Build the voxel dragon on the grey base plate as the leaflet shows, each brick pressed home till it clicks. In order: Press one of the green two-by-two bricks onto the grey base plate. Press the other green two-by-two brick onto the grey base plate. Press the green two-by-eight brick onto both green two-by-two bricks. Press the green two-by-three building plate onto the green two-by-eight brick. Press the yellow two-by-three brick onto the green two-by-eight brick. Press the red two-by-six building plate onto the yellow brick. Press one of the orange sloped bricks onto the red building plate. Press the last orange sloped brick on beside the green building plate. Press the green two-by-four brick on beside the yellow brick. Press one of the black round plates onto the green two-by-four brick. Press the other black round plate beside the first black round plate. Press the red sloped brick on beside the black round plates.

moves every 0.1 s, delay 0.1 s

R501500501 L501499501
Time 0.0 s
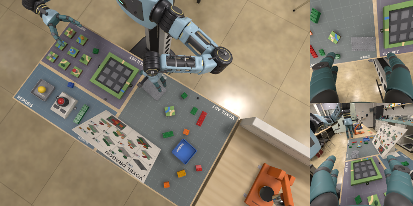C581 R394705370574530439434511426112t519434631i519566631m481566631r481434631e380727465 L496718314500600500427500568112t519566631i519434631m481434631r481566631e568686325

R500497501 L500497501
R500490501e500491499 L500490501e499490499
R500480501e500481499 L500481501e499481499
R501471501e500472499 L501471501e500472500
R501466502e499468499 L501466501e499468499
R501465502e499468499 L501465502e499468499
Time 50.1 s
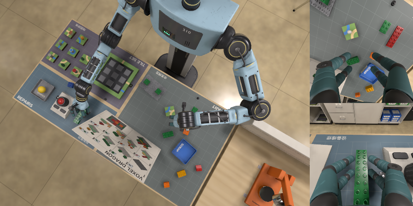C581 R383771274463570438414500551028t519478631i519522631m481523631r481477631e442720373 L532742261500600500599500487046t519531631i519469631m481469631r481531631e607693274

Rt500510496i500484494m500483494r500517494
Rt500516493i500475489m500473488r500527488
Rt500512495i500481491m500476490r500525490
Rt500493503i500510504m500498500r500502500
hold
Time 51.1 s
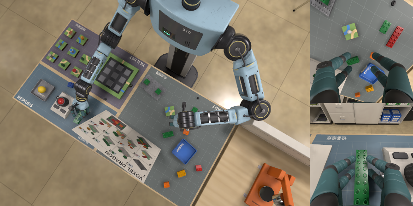C581 R383771274463570438414500551021t519481631i519519631m481522632r481478632e442720373 L532742261500600500599500487046t519531631i519469631m481469631r481531631e607693274

R506484509500498500500r500507498
R514473519500494500500m500492498
R522467529500489500500r500508498e491505545
R533463537500485500500m500491498e490503556
R542464541500481500500r500509497e489498561
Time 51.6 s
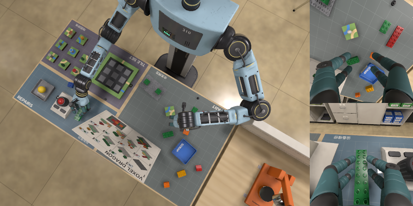C581 R387763280467570436411500545022t519481631i519519631m481522632r481478632e442722381 L532742261500600500599500487046t519531631i519469631m481469631r481531631e607692274

R550466542501478500500m500490497
R556470540501476500500r500510497
R562475535500474499500m500489497r500510497
R566480529500473499500r500511497
R569485523500473499500m500489496
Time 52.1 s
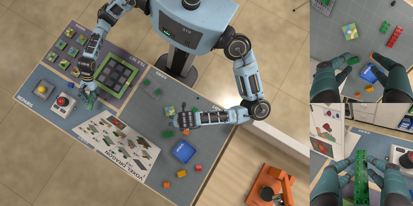C581 R408751296487570430402499517022t519481631i519519631m481522632r481478632e438720405 L532742261500600500599500487046t519531631i519469631m481469631r481531631e607692274

R571489517499473499500m500488496r500512496
R572494512499473499500
R574498509498473499500m500488496r500513496
R574501507499474499500m500487496
R575503505498474499500
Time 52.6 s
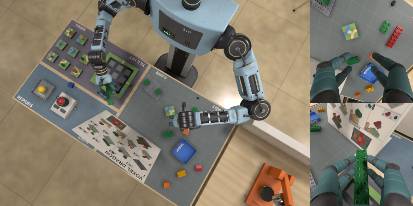C581 R436748301513569429402499482022t519481631i519519631m481521632r481478632e438717416 L532742261500600500599500487046t519531631i519469631m481469631r481531631e607692274

R575505505499474499500r500514495
R575507506499474499500m500486495
R574509509499475499500r500515495
R573511513500476499500m500485495
R571512519500477499500r500515495
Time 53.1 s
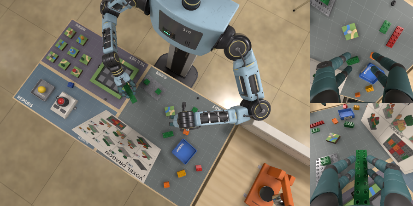C581 R466750304536568436414499450022t519481631i519519631m481521632r481479631e440719415 L532742261500600500599500487046t519531631i519469631m481469631r481531631e607692274

R569514523501478500500r500516495
R563517528501480500500m500484494
R555520529501483501500
R541522526501488501500m500483494r500517494
R527521519501492501500
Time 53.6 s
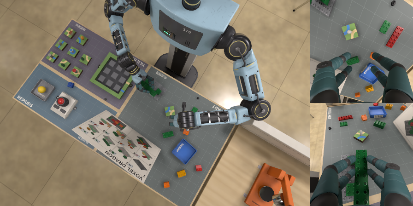C581 R492757313551569449430499428022t519481631i519519631m481521631r481479632e444722415 L532742261500600500599500487046t519531631i519469631m481469631r481531631e607692274

R514515512501495500500m500483494r500518494
R506509506m500482494
hold
Rm500482493r500519493
Rm500481493
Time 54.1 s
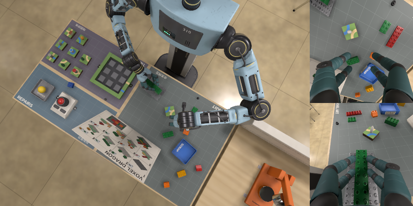C581 R497762317554570453435500424022t519481631i519519631m481521631r481479632e446722416 L532742261500600500599500487046t519531631i519469631m481469631r481531631e607692274

Rr500520493
R500500501
R500503502m500480493
R500505502r500521492
R500505502
R500503501m500479492r500522492
hold
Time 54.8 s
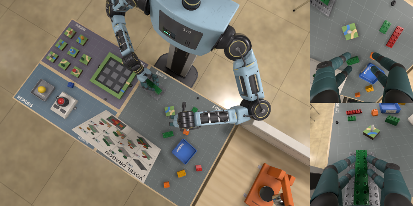C581 R497764317554570453435500424022t519481631i519519631m481521631r481479631e446722417 L532742261500600500599500487046t519531631i519469631m481469631r481531631e607692274

hold
Rm500478492r500523492
hold
Rr500523491
R500501501m500477491
R500504501r500524490
R500507501
R500510501m500476491
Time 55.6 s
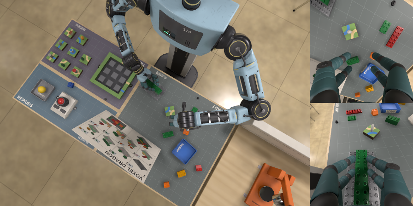C581 R497764317554570453435500424022t519481631i519519631m481521631r481479632e446722417 L532742261500600500599500487046t519531631i519469631m481469631r481531631e607692274

R500512501r500524490
R500512501
R500510500m500475490r500525490
R500508501
R500506501
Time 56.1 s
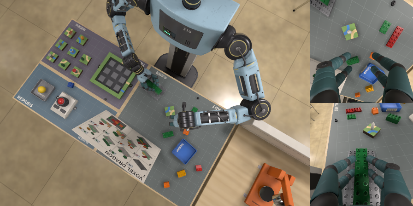C581 R497766317554570453434500424022t519481631i519519631m481521631r481479631e447723417 L532742261500600500599500487046t519531631i519469631m481469631r481531631e607693274

R500502501m500475490r500526490
R500498501m500474490
hold
R500498501r500527489
Rm500473489
hold
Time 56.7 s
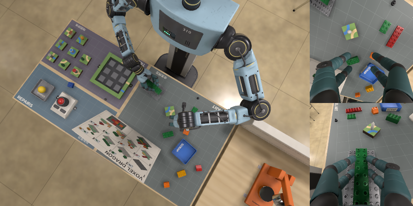C581 R497766317554570453435500424022t519481631i519519631m481521632r481479632e447723417 L532742261500600500599500487046t519531631i519469631m481469631r481531631e607693274

hold
R501499500t500488500i500512500m500485492r500516492
R502499500m500486493r500514493
Rm500488493r500512493
Rm500490494r500510494
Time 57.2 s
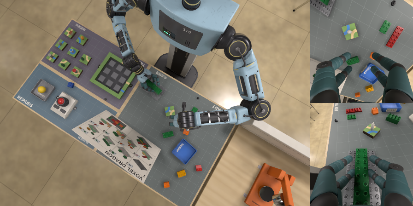C581 R497766317554570453435500424040t519471631i519528631m481522630r481479630e447723416 L532742261500600500599500487046t519531631i519469631m481469631r481531631e607692274

Rm500491495r500509495
Rm500493497r500507497
Rm500495498r500505498
Rm500496499r500503499
Rm500498500r500502500
Rm500499500r500500501
Rm500501501r500499501
Rm500502501r500498501
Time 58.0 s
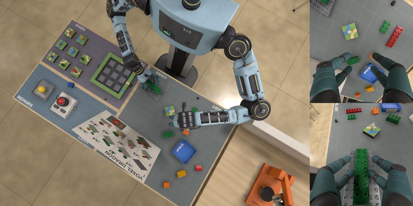C581 R497766317554570453435500424046t519469631i519531631m481523629r481477629e447723416 L532742261500600500599500487046t519531631i519469631m481469631r481531631e607692274

Rm500504502r500497501
Rm500506501r500495501
Rm500506501r500494501
Rm500505501r500495501
hold
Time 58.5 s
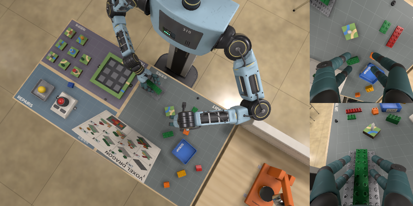C581 R497765317554570453435500424046t519469631i519531631m481529631r481472631e447723416 L532742261500600500599500487046t519531631i519469631m481469631r481531631e607692274

Rr500498500
R500496501m500501500
R500490501
R500483500
R500480500
R500482501
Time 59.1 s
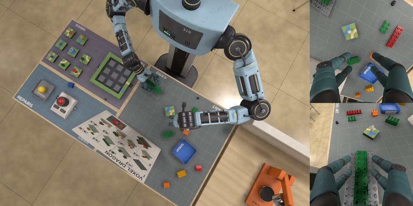C581 R497762317554570453434500424046t519469631i519531631m481531631r481469631e447722416 L532742261500600500599500487046t519531631i519469631m481469631r481531631e607692274

R501488501
hold
hold
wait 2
Rt500505500i500495500m500495500r500505500
hold
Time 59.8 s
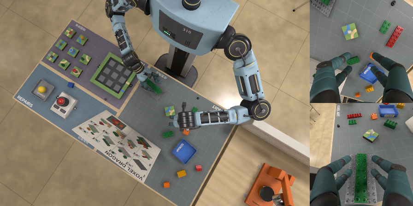C581 R497758317554570453435500424046t519469631i519531631m481531631r481469631e446722416 L532742261500600500599500487046t519531631i519469631m481469631r481531631e607692274

Ri500495500m500495500
Rt500505500i500495500m500495500r500505500
Rt500505500i500495500m500495500r500505500
Ri500495500m500495500r500505500
Rt500505500i500495500m500495500r500505500
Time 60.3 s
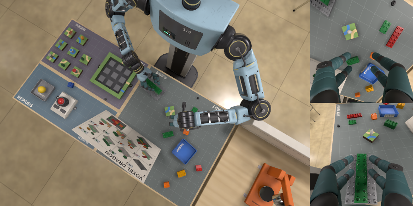C581 R497758317554570453435500424032t519476631i519524631m481524631r481476631e446722416 L532742261500600500599500487046t519531631i519469631m481469631r481531631e607692274

Rt500505500i500495500m500495500r500505500
Ri500495500m500495500r500505500
Rt500505500i500495500m500495500r500505500
Rt500504500i500495500m500495500r500505500
Rt500504500i500495500m500495500r500505500
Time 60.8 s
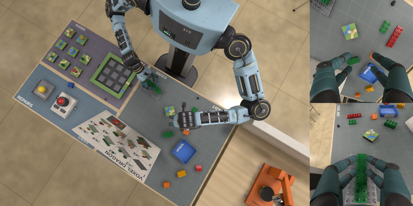C581 R497758317554570453435500424018t519483631i519517631m481518631r481483631e446722416 L532742261500600500599500487046t519531631i519469631m481469631r481531631e607692274

Rt500505500i500495500m500495500r500505500
Ri500495500m500495500r500505500
Rt500505500i500495500m500495500r500505500
Rt500505500i500495500m500495500r500505500
Rt500505500i500495500m500495500r500505500
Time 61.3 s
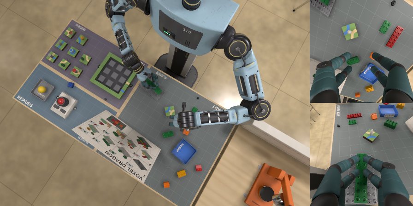C581 R497758317554570453435500424005t519489631i519511631m481511631r481489631e446722416 L532742261500600500599500487046t519531631i519469631m481469631r481531631e607692274

Rt500505500i500495500m500495500r500505500
Rt500503499i500495498m500494498r500505498
Rt500512494i500481490m500481490r500519490
R499500502t500508496i500487494m500488494r500512494
Rt500503499i500494498m500494498r500505498
Rt500502499i500495498m500495498r500504498
